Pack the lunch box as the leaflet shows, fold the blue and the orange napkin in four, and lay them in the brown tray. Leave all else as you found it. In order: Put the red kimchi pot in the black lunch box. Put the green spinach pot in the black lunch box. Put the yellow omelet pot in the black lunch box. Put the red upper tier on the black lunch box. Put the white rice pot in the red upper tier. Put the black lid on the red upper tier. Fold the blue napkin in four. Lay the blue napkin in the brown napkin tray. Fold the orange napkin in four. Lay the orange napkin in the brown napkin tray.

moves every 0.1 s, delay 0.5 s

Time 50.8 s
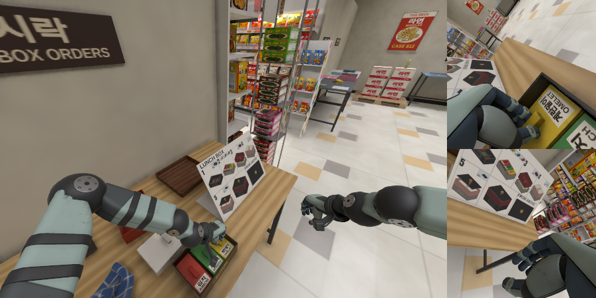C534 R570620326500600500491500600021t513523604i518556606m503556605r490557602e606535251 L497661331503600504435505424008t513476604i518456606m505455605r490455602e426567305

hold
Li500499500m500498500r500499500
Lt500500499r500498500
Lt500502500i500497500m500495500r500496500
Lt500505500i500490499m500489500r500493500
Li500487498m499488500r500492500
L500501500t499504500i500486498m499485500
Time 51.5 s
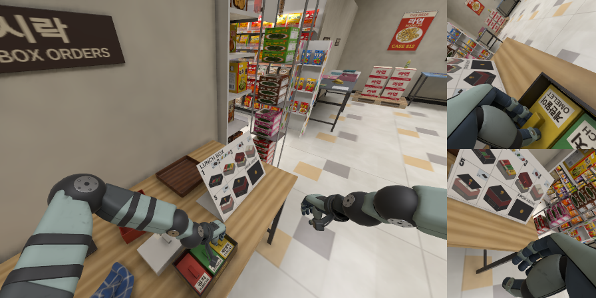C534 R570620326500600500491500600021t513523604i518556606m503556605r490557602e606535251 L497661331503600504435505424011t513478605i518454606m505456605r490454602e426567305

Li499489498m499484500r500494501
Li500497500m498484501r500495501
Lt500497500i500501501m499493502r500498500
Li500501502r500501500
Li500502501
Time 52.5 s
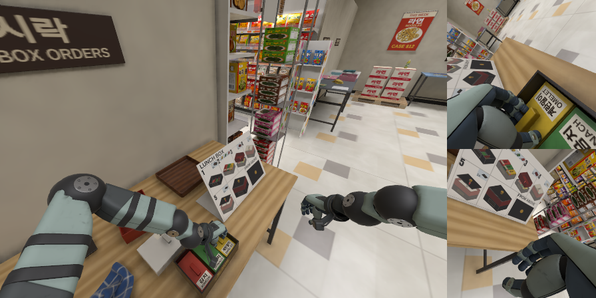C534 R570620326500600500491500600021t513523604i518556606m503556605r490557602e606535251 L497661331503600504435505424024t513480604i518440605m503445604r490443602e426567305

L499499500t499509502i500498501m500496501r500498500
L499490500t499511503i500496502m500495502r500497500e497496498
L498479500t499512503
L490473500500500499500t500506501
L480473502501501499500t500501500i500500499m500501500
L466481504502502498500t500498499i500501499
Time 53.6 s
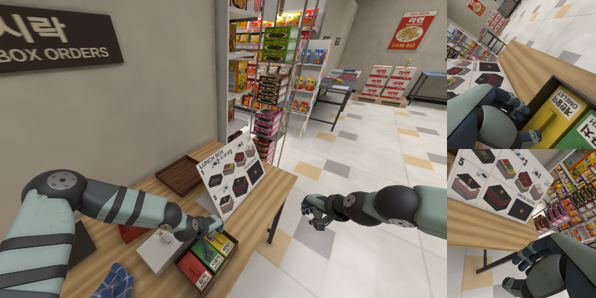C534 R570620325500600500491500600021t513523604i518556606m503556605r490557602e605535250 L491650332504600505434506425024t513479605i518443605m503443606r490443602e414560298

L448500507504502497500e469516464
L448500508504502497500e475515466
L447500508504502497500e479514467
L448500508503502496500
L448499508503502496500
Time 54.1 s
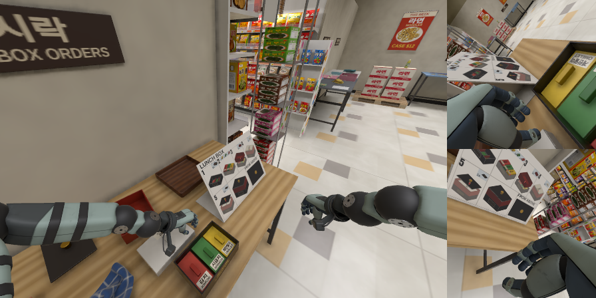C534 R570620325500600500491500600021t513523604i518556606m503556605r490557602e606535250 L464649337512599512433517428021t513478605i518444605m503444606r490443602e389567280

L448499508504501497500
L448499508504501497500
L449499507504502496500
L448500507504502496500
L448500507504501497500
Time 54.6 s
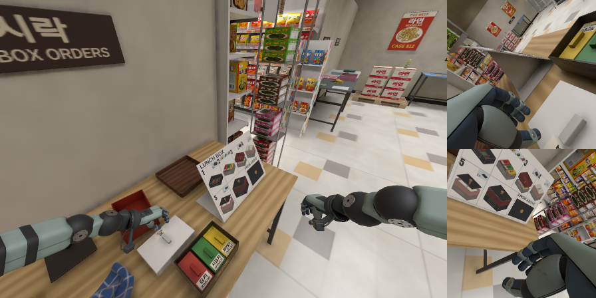C534 R570620326500600500491500600021t513523604i518556606m503556605r490557602e606535251 L436649342519597518431526432021t513478605i518444605m503444606r490443602e379575263

L449499508503501497500
L452499508503502497500
L462499506503502498500
L473499503502501498500
L486498501
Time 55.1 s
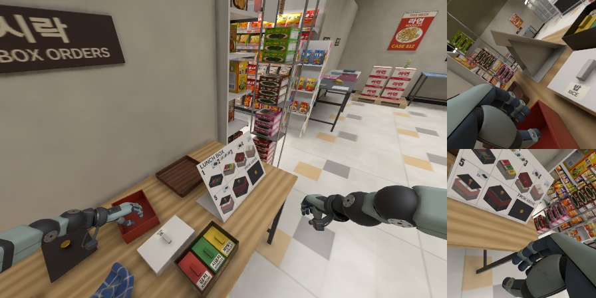C534 R570620326500600500491500600021t513523604i518556606m503556605r490557602e606535251 L407649348527593524432536437021t513478605i518444605m503444606r490443602e377579261

L496499499501500500500
hold
hold
hold
hold
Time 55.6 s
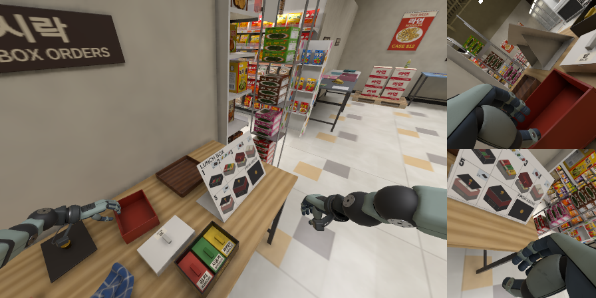C534 R570620326500600500491500600021t513523604i518556606m503556605r490557602e606535250 L387649351532591527432542440021t513478605i518444605m503444606r490443602e381586267

L502499498
L503498498
hold
hold
hold
L501505500t500503500i500497501m500496500r500497500
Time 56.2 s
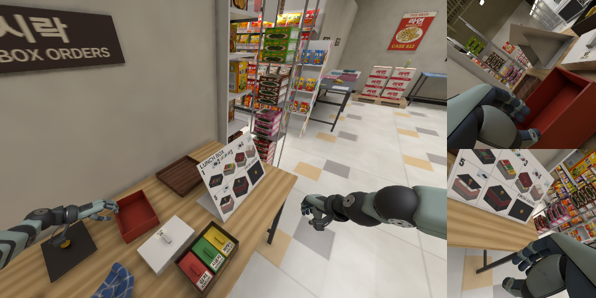C534 R570620326500600500491500600021t513523604i518556606m503556605r490557602e606535250 L387649352532591528432542441021t513478605i518444605m503444606r490443602e380586267

L502511501500501500500t500505500i500495501m500495500r500495500
L503516501500502500500i500495500
L503518501
L502517500500501500500
L502514499
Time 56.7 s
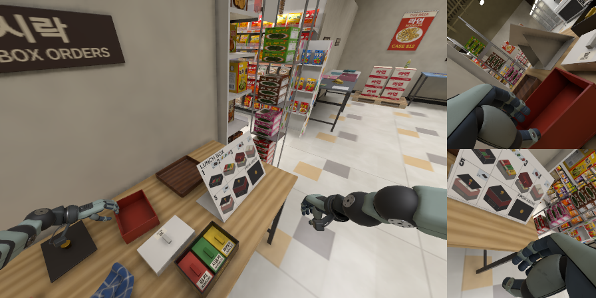C534 R570620326500600500491500600021t513523604i518556606m503556605r490557602e606535250 L387649352532591528432542441022t513478605i518444605m503444606r490443602e381587268

L502510499
L501507499
L501504499
hold
hold
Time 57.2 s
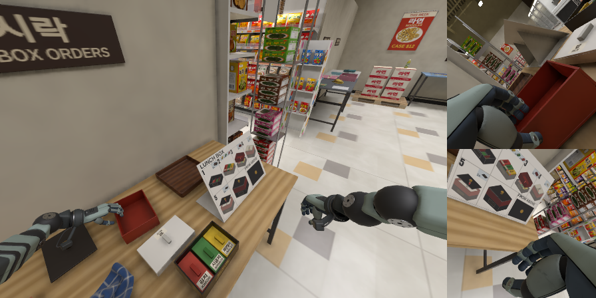C534 R570620326500600500491500600021t513523604i518556606m503556605r490557602e606535250 L388658352533591527430542442031t513482605i518438605m503439606r490438602e384596271

hold
hold
Lt500497500i500502500m500503500r500502500
Lt500494500i500505500m500506500r500505500
Lt500494500r500505500
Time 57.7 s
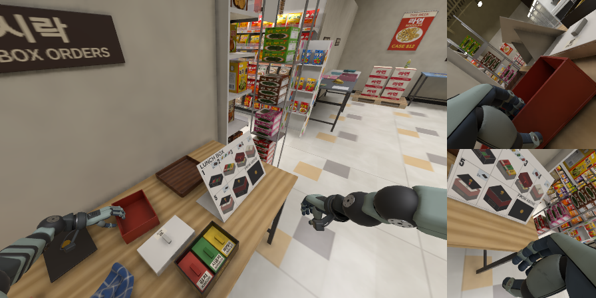C534 R570620326500600500491500600021t513523604i518556606m503556605r490557602e606535250 L388662352533591527430542442031t513483605i518438605m503439606r490438602e385598272

Lt500495500i500505500m500506500r500505500
Lt500495500i500505500m500506500r500505500
Lt500496500i500505500m500506500r500505500
Lt500495500i500505500m500506499r500505500
Lt500495500i500505500m500506499r500506500
Lt500495500i500505500m500506500r500506500
Lt500500499i500506500m500505500r500506500
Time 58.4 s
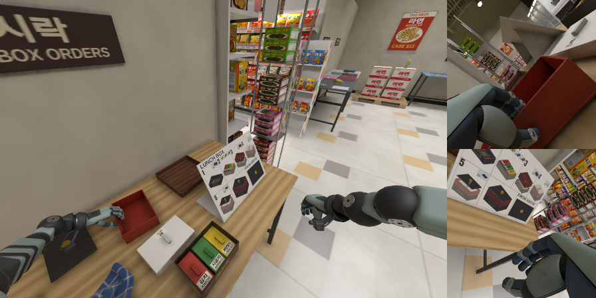C534 R570620326500600500491500600021t513523604i518556606m503556605r490557602e606535250 L388662352533591527430542442017t513475605i518445605m503447606r490445602e385598272

Li500506500m500504500r500506500
Li500506500m500500499
Lt501485496i499507497m500504498r500506500
Lt503471488i498513493m501508496r500504498
L500498498t505462479i498518489m501511494r501506497
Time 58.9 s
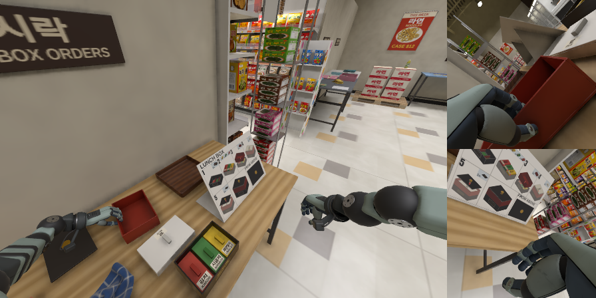C534 R570620326500600500491500600021t513523604i518556606m503556605r490557602e606535250 L388662352533591527430542442004t513471605i518452606m503455606r490453603e385598272

L501493499i500517490r501508496
L501485499t505466481i501519490r501506497
L502472499t504468481i500520489m502510494r501503498
L502461499i499521488r501502499
L503456498e489467485
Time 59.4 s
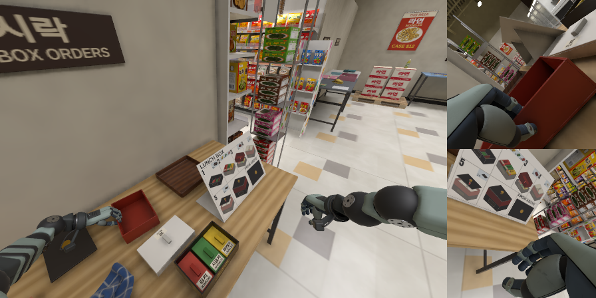C534 R570620326500600500491500600021t513523604i518556606m503556605r490557602e606535250 L388662352533591527430542442000t512468604i515456605m504457605r489457603e385598272

L506455497t501468481r500501500e489470480
L516461494e492475480
L527471491
L538483488501499500500
L545492486501498500500
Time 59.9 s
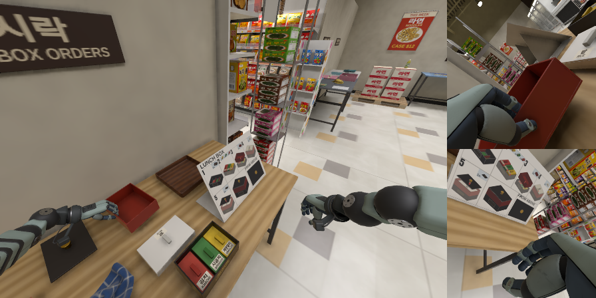C534 R571620325500600500491500600021t513523604i518556606m503556605r490557602e606535250 L388647352532591527430542442000t515467604i517455605m502459604r490460601e381585268

L542496486500493499500
L536497488500486499500
L528497490500478500500t500468482i498521489m502510494r501503499
L521497492500473501500
L518497493500470501500
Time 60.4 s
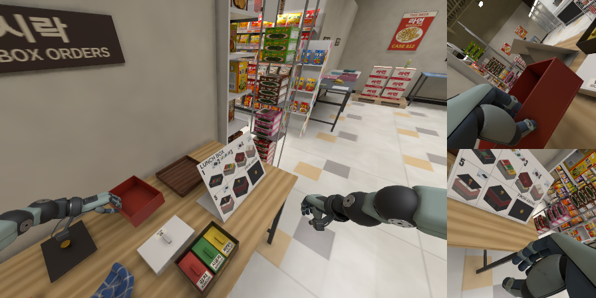C534 R570620326500600500491500600021t513523604i518556606m503556605r490557602e606535250 L403636347531591527431542441000t515467604i518455605m502459604r490460602e376578255

L517498494500469501500
L517498495500469500500
L517498495499469500500
L514498495500474500500t499469481
L510498496500481500500
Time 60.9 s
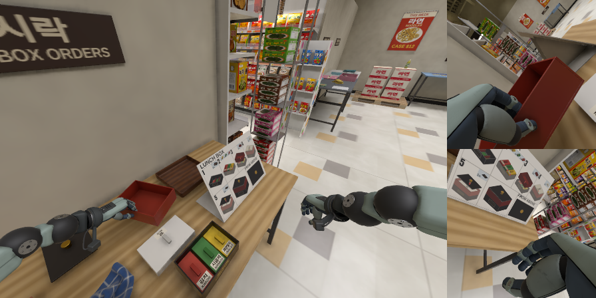C534 R570620326500600500491500600021t513523604i518556606m503556605r490557602e606535251 L417635343518591536461540417000t515467604i518455605m504458605r490460602e374593240

L508498496500485500500
L507498496500485501500
L507499496500486501500
L507498498500487500500
L506498498500488500500t498469482m500511493r500503498
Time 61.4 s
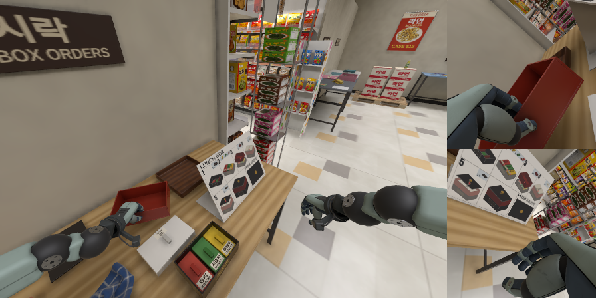C534 R570620326500600500491500600021t513523604i518556606m503556605r490557602e606535251 L424636341499592539506539408000t515467604i518455605m504458605r490460602e375579251

L506498498500489500500
L505498498500489500500
L505498498500488501500
L507499498500485501500e572483537
L508499498500481501500e580482529
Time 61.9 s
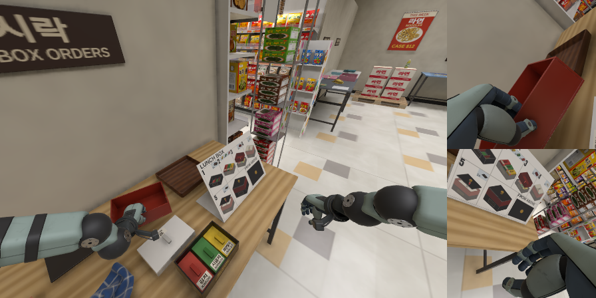C534 R570620326500600500491500600021t513523604i518556606m503556605r490557602e606535250 L427636339490593537528538412000t515466604i518455605m504458605r490460602e392557279

L508499498501480501500e571488519
L507502496500483501500e554496511
L504504496500487501500e538500506
L501503498t497469482e521502503
L499501499500498500500e508501501
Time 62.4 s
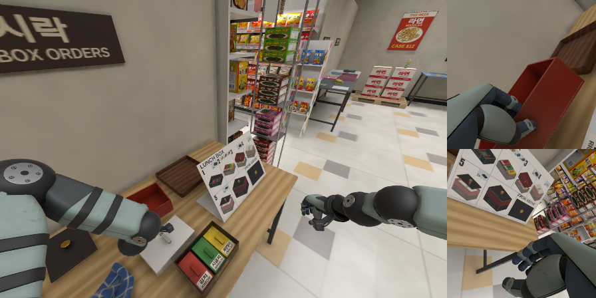C534 R570620325500600500491500600021t513523604i518556606m503556605r490557602e606535250 L431636338482593532548537421000t514467604i518455605m504458605r490460602e426548298

L498499499500499500500e502500500
Le501502501
hold
L500498499501500501500
hold
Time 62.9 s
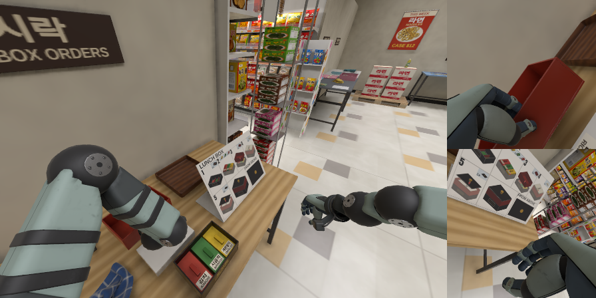C534 R570620325500600500491500600021t513523604i518556606m503556605r490557602e605535250 L433638337476593529562537431000t514467604i518455605m504458605r490460602e442547300

B499497500
B496490500
B492479500
B489468501
B485458501
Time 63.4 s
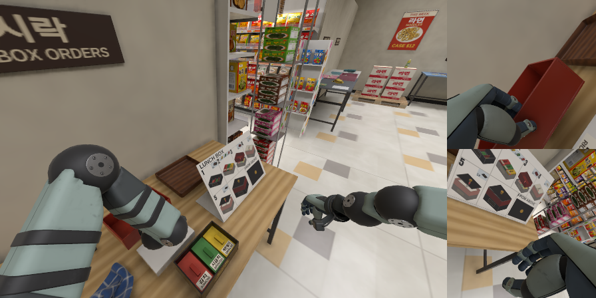C534 R570620325500600500491500600021t513523604i518556606m503556605r490557602e606535250 L433637338476593529563537432000t514467604i518455605m504458605r490460602e443547300

Lt496470482i498520489m500512492 B482450500
B480445500
B479441501
B478440502
B478441501
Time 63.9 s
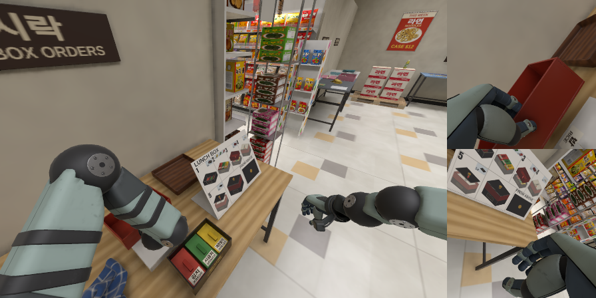C534 R571620325500600500491500600021t513523604i518556606m503556605r490557602e607535249 L434638337476593529563537431000t514467604i518455605m504458605r490460602e445547300

B479444501
B482449501
L498500499 B484456501
B487465500
B491475500
